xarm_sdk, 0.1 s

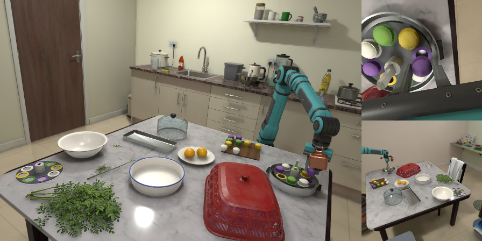R 484 506 103, 0 0 -100, -32 95 0, 39. Base. Camera 1602 875 654, -59 -73 -34, -79 60 9
arm.set_servo_cartesian([483.5, 505.8, 103.1, -179.8, 0.1, -161.3])
arm.set_gripper_position(298)
base.move(0.0, 0.0, 0.0)

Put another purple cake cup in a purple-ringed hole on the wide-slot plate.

arm.set_servo_cartesian([483.4, 505.8, 99.9, -179.9, 0.1, -161.3])
arm.set_gripper_position(284)
